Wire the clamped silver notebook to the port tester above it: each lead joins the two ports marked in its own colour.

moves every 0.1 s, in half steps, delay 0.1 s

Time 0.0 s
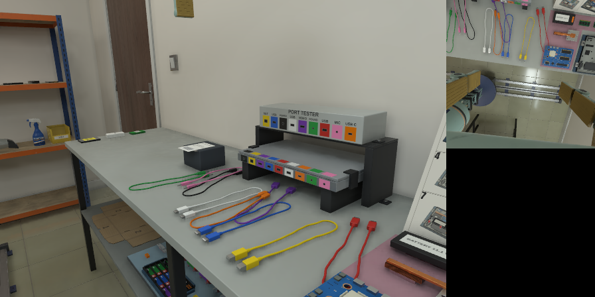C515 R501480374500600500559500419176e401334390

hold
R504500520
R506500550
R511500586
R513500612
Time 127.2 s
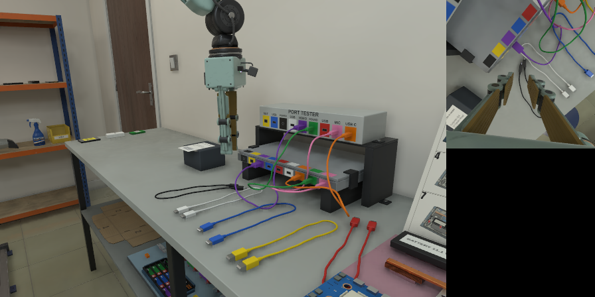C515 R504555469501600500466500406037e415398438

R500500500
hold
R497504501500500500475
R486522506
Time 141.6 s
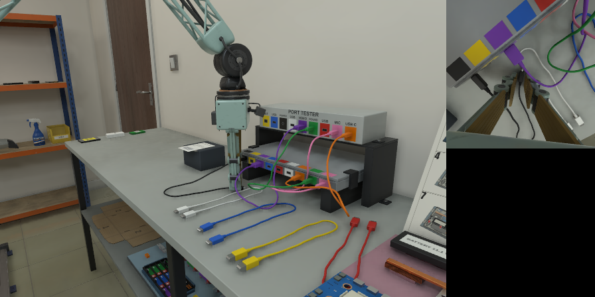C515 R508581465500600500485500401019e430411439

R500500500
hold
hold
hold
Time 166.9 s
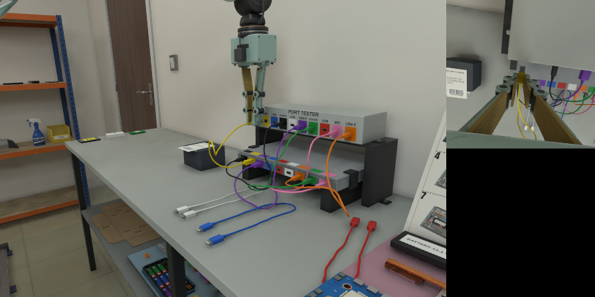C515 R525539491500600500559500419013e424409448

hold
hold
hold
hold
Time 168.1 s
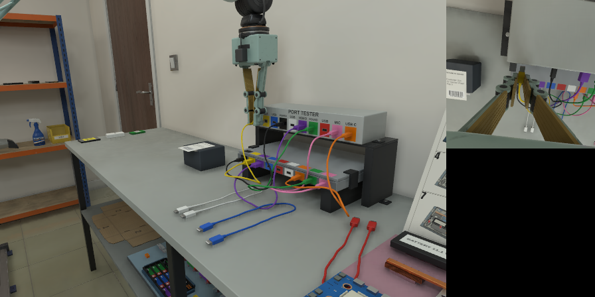C515 R527539492500600500559500419013e426411449

R508498506
R508500506
R510500507
R510500507
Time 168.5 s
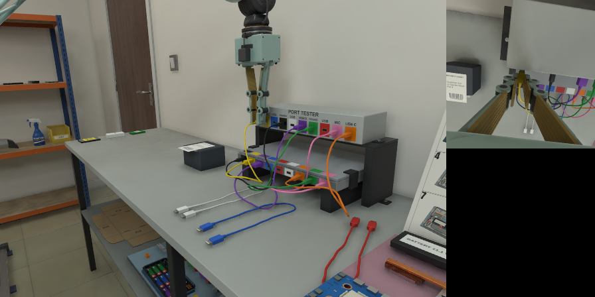C515 R528539493500600500559500419013e427412450

R513500509
R513500509
R515500510
R517502511
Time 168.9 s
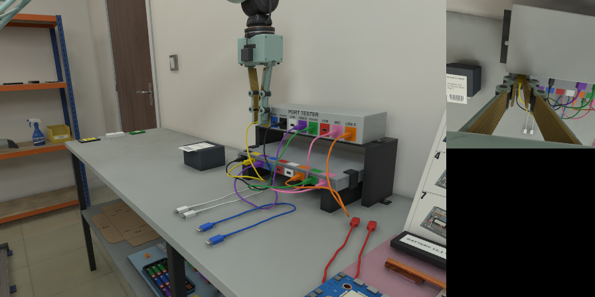C515 R530538494499600499559500419013e429414451

R513500509
hold
R504500502
R497500496
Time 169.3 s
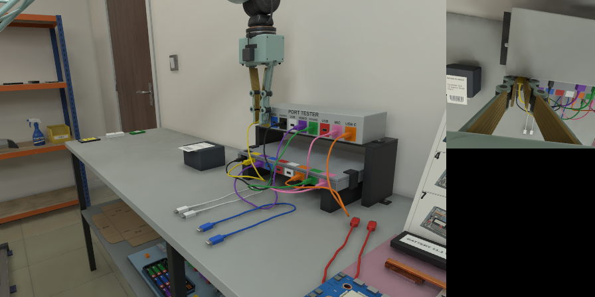C515 R530538495499600499559500420013e429414451

R496500496
hold
hold
R496500498499498502510
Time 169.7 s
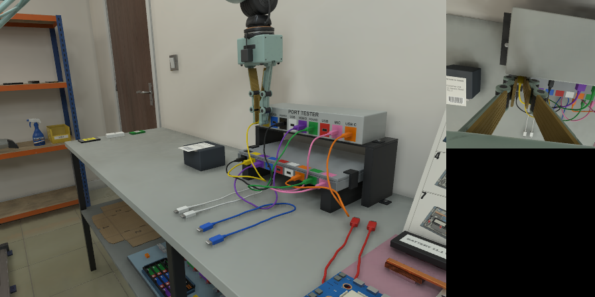C515 R530539495501600500559500419013e428413450

R496500498499498502507
hold
hold
hold
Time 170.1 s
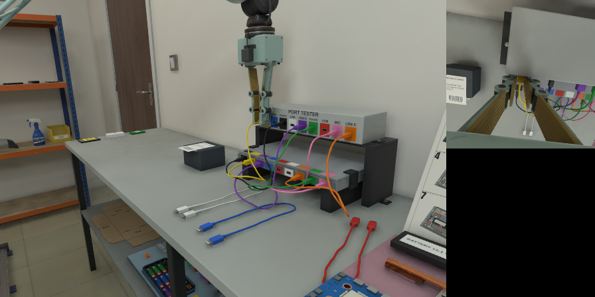C515 R530539494500600500560500420021e428413450

hold
R496486496
R488460492
R476452468500512500500
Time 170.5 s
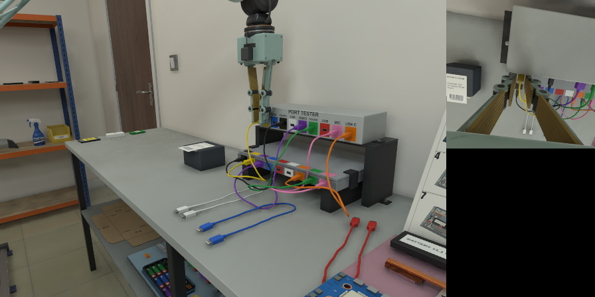C515 R529535493500600500560500420021e426411449

R461470429500532500500
R456488400500554500500
R459494390502572501500
R466500394501584503521
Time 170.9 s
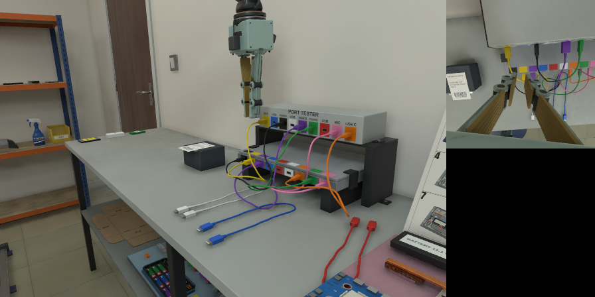C515 R520531475501600501526500403021e417399438

R470500398498586504500
R473502406498586504500
R474500409496586503500
R473502411496586503500
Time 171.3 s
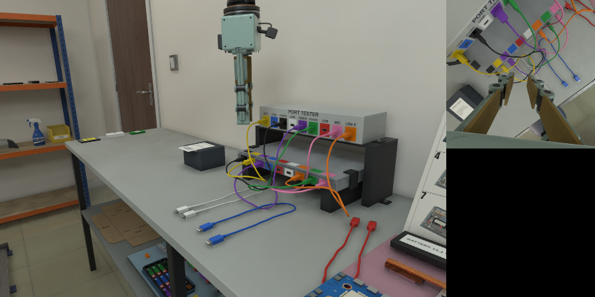C515 R513531451501600501453501412042e411393427

R474502413496584503500
R477502412499586502500
R478502415499586502500
R475508416496586503500
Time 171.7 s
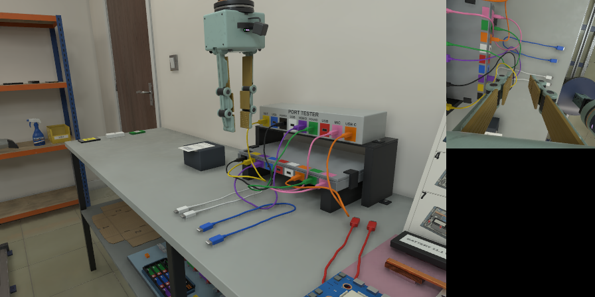C515 R509531434501600502412502452042e407388417

R474520418496584503500
R476532419497584501500
R479544420497586501500
R478560427497586501500
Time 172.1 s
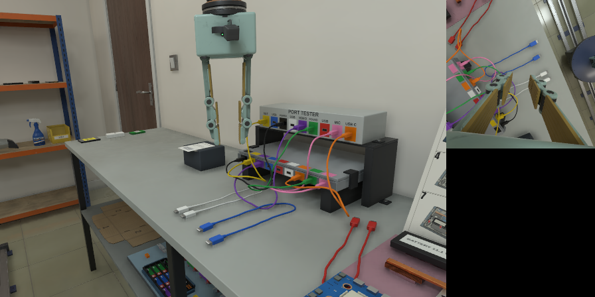C515 R503540414500600501403500524042e406387409

R479572429497586501500
R479576434497582501500
R482578437497574501500
R484566447497556501500
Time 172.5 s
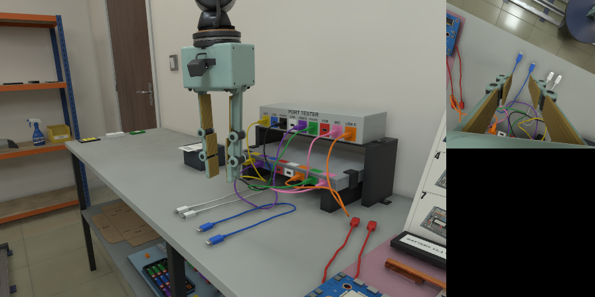C515 R498557400500600501433499574042e412391402

R487546462497532501500
R493526479498514499500
R497512492
hold
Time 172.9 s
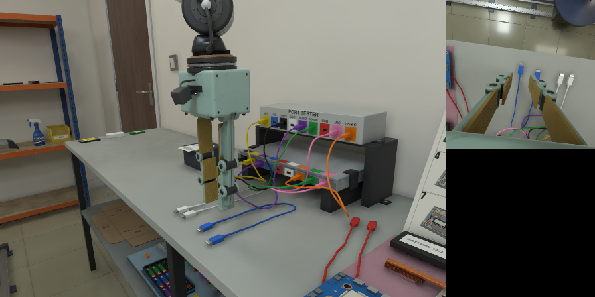C515 R497562396500600501441499581042e415393399

hold
hold
R502530501500500500482
R502560501
